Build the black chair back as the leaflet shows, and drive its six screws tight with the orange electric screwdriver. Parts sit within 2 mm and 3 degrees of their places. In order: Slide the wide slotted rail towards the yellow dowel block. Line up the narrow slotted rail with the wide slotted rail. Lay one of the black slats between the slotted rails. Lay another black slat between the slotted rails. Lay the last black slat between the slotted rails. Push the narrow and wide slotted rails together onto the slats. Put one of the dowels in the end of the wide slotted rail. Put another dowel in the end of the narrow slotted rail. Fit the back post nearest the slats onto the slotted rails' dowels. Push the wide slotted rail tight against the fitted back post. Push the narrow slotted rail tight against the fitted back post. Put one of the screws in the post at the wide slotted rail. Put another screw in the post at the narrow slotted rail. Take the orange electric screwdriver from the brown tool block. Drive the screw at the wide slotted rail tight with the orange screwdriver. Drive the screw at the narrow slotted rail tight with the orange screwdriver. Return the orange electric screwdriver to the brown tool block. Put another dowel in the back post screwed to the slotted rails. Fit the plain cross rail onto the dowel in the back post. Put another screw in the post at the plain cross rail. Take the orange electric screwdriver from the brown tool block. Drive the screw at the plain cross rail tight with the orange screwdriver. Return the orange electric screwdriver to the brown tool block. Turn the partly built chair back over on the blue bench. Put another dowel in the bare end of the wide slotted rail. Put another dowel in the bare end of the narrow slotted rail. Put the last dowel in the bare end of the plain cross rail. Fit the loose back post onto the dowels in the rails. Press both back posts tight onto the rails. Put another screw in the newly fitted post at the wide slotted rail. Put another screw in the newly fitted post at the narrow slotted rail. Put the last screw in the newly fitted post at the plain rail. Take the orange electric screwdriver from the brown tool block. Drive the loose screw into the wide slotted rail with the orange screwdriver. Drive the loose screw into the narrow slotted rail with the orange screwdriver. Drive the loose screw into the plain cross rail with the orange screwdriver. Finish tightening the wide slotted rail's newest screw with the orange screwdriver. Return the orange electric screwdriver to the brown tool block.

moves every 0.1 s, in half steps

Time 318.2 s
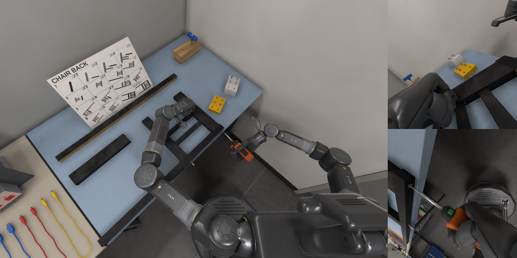C565 R572731328420501441494599511000t516541619i522557622m505545620r487554622l472563609e677695309 L517724386531592522437537432000t521456580i517451625m506457575r490460566l477461560e473684286

hold
hold
hold
R488494513
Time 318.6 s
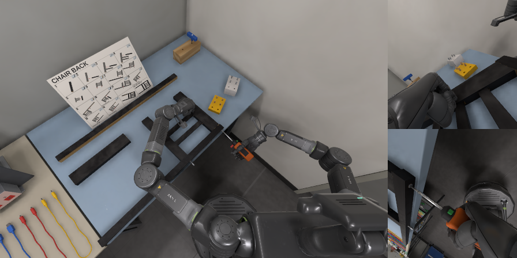C565 R572731328420502440495599511000t516541619i522557622m505545620r487554622l472563609e677694310 L517724386531592522437537432000t521456580i517451625m506457575r490460566l477461560e473684286

hold
hold
hold
hold
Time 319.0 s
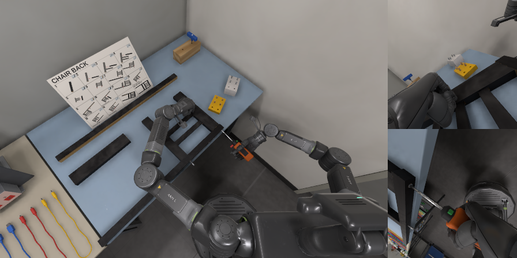C565 R572731328420502440494599511000t516541619i522557622m505545620r487554622l472563609e677694310 L517724386531592522437537432000t521456580i517451625m506457575r490460566l477461560e472684286

hold
hold
R488494513
Li504518491
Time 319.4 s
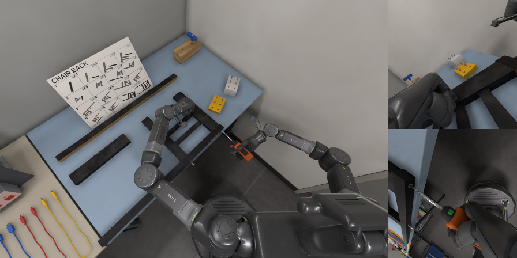C565 R572731328420501440493599511000t516541619i522557622m505545620r487554622l472563609e677695309 L516724386531592522437537432000t521456580i517452625m506457575r490460566l477461560e472684286

hold
R488492513
Li504519491
Li504520490
